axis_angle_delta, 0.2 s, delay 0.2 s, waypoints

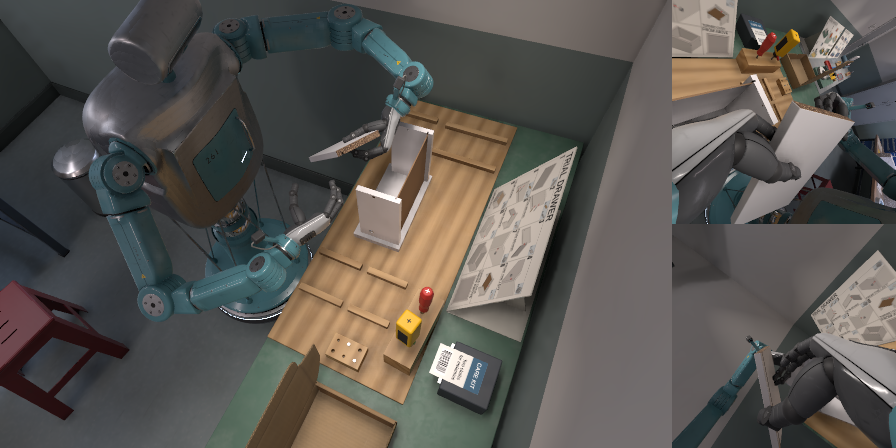R 459 -53 324, -44 89 15, 89 45 -2, 70, tips 15 4 124, 21 89 125, 4 90 125. L 477 102 307, -78 -61 -12, -52 53 67, 9, tips 14 -30 127, 21 -54 123, 1 -54 121. Base. Camera 866 -537 1172, -32 42 -85, 89 45 -11

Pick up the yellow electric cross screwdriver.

right position: 2.7 -0.9 0.0; rotation: -0.85 -0.38 -0.37 27.3; gripper: 7.0; thumb: 0.0 0.0 0.0; index: 0.0 0.0 0.0; middle: 0.0 0.0 0.0
left position: 2.0 0.5 0.0; rotation: -0.37 0.37 0.85 19.5; gripper: 0.0; thumb: 0.1 -2.2 -0.6; index: -0.1 1.3 -0.6; middle: 0.3 1.0 -0.7
base: 0.0 0.0 0.0
